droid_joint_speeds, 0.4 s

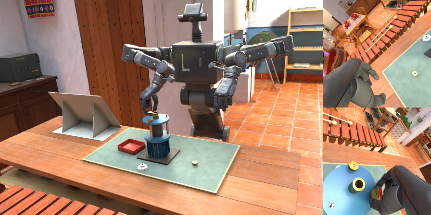R joints 102 11 -105 84 68 -92 113, 538 -42 1068, 0 0 -100, 78 -63 0, 9, tips 16 29 124, 16 63 125, 7 44 68, -10 40 60, -21 39 55. L joints 117 60 -117 99 83 -53 34, 534 312 1114, 0 0 -100, -99 15 0, 21, tips 14 -22 124, 15 -73 126, 6 -43 73, -10 -41 66, -21 -39 59. Torso joints 378. Base. Camera 1572 613 1519, -82 -47 -33, -47 88 -7

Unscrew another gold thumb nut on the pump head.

[-0.02, 0.59, 0.04, 0.42, -0.09, 1.19, -1.79, 1.00, 0.000, 0.000, 0.000, 0.000, 0.000, 0.000, 0.000, 0.000, -0.009, 0.000, 0.002, -0.003, -0.001, 0.005, -0.006, 0.00, 0.00, 0.00, 0.00, 0.00, 0.00, -0.01, 0.78, 0.000, 0.000, 0.000, 0.000, 0.000, 0.000, 0.000, 0.000, 0.000, 0.000, 0.000, 0.000, 0.000, 0.000, 0.000, -0.001, 0.000, 0.000, 0.000]
